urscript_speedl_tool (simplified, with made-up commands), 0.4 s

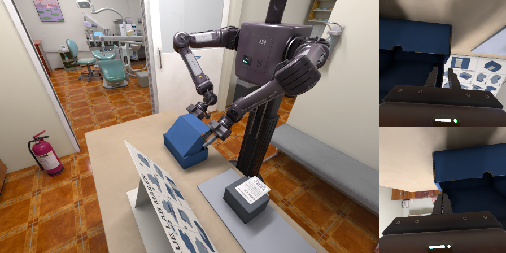R -26 526 786, -73 51 -45, 52 -1 -85, 2. L 77 524 623, -73 51 -45, 52 0 -85, 26. Base. Camera 635, 1 57 82, 100 -2 0

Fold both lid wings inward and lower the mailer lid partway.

right: speedl(in_tool([0.000, 0.000, 0.000, 0.00, 0.00, 0.00]), a=5)
right: rq_move(255)
left: speedl(in_tool([0.012, -0.002, -0.057, -0.04, 0.05, -0.01]), a=5)
left: rq_move(195)
set_base([0.000, 0.000, 0.000])
